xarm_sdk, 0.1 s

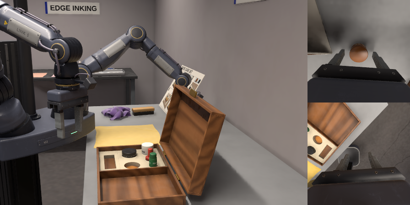R 486 -215 1073, 0 0 -100, 9 -100 0, 59. L 418 537 883, 0 -1 -100, 61 -79 0, 87. Base. Camera 1170 -789 1366, -55 80 -24, 82 57 1
right.set_servo_cartesian([485.6, -215.2, 1073.4, 179.9, 0.1, 5.4])
right.set_gripper_position(458)
left.set_servo_cartesian([418.0, 537.5, 882.7, 179.9, 0.4, 37.8])
left.set_gripper_position(675)
base.move(0.0, 0.0, 0.0)

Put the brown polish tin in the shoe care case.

right.set_servo_cartesian([485.5, -215.1, 1073.4, 179.9, 0.1, 5.4])
left.set_servo_cartesian([417.9, 537.2, 882.6, 179.9, 0.4, 37.8])
left.set_gripper_position(366)
